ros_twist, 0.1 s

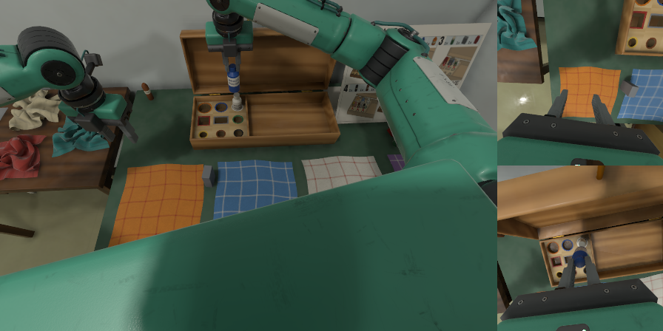R 648 -112 1000, 17 -4 -98, -21 -98 0, 20. L 492 204 981, 0 1 -100, -34 -94 -1, 48. Base. Head -15 62. Camera 118 -16 1408, 45 -12 -89, -26 -97 0

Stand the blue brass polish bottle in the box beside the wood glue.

right_twist: {linear: {x: 0.071, y: 0.131, z: -0.084}, angular: {x: 0.00, y: 0.00, z: 0.00}}
right_gripper: {position: 0.000}
left_twist: {linear: {x: 0.000, y: 0.005, z: -0.001}, angular: {x: 0.00, y: 0.00, z: 0.00}}
left_gripper: {position: 0.048}
cmd_vel: {linear: {x: 0.000, y: 0.000}, angular: {z: 0.00}}
head: {pan: 0.00, tilt: 0.00}
